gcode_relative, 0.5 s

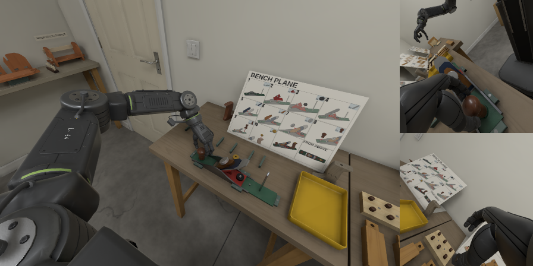R 431 -399 1041, 41 9 -91, 89 19 42, 52, tips 11 7 104, 18 72 105, 3 72 105, -8 31 50, -17 32 45. L 501 227 906, 0 -1 -100, 27 96 -1, 42, tips 13 -12 105, 20 -67 106, 5 -67 106, -8 -35 55, -19 -34 49. Base. Camera 127 38 1378, 66 35 -67, 47 -88 0

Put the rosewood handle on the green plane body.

T1 G91 G1 X0.0 Y0.3 Z0.1 A0.0 B0.0 C0.0 S51.7
T2 G91 G1 X38.9 Y-9.7 Z88.7 A-2.2 B-8.0 C2.7 S29.6
T2 M100 (thumb) -0.1 -6.5 -0.7
T2 M100 (index) 0.0 4.2 -0.6
T2 M100 (middle) 0.5 4.1 -0.6
T2 M100 (ring) 0.0 1.0 0.2
T2 M100 (little) 0.9 1.0 0.8
